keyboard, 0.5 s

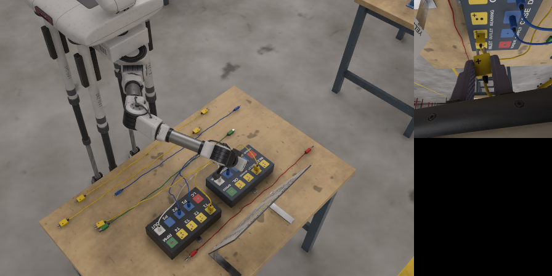R 159 1445 1058, 42 81 41, -80 11 59, 23. Base. Camera 1649, 1 77 64, 100 -1 0

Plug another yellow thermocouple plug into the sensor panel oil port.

> d16 f68 s27 i2 e7 j4 x23
